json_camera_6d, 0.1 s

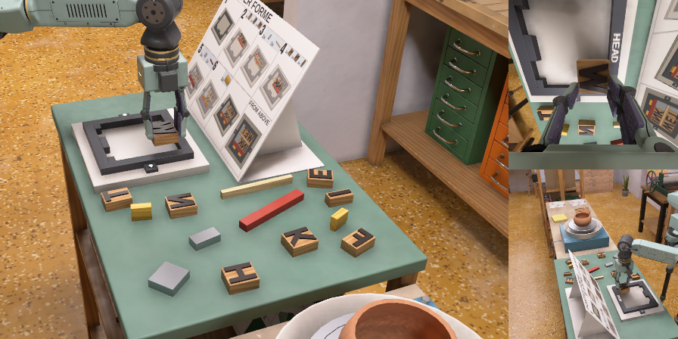R -177 -84 1255, -4 83 55, 92 -18 35, 49. Base. Camera 713, 4 -83 -55
{"arm": {"position": [-0.177, -0.084, 1.255], "rotation": [-0.388, -0.523, 0.759, 0.921, -0.181, 0.346], "gripper": 0.049}, "base": [0.000, 0.000, 0.000]}

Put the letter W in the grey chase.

{"arm": {"position": [-0.178, -0.074, 1.261], "rotation": [-0.388, -0.522, 0.759, 0.921, -0.181, 0.346], "gripper": 0.039}, "base": [0.000, 0.000, 0.000]}
